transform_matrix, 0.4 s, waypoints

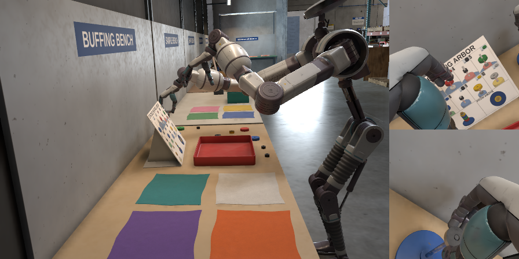R 1007 -154 173, -1 -1 -100, 100 1 -1, 31, tips 21 32 153, 30 82 154, 6 83 154. L 776 151 376, 0 0 -100, -100 0 0, 119, tips 22 14 152, 30 -130 154, 6 -130 154. Base. Camera 614 2005 586, 10 -96 -24, -99 -9 -5
right matrix: -0.009 1.000 -0.007 1.007 1.000 0.009 -0.012 -0.154 -0.012 -0.007 -1.000 0.173; gripper: 0.031; thumb: 0.021 0.032 0.153; index: 0.030 0.082 0.154; middle: 0.006 0.083 0.154
left matrix: 0.001 -1.000 0.000 0.776 -1.000 -0.001 0.002 0.151 -0.002 0.000 -1.000 0.376; gripper: 0.119; thumb: 0.022 0.014 0.152; index: 0.030 -0.130 0.154; middle: 0.006 -0.130 0.154
base: 0.000 0.000 0.000

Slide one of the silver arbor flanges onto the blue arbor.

right matrix: -0.009 1.000 -0.006 1.006 1.000 0.009 -0.012 -0.155 -0.012 -0.006 -1.000 0.163; gripper: 0.016; thumb: 0.022 0.046 0.150; index: 0.029 0.072 0.152; middle: 0.006 0.079 0.153
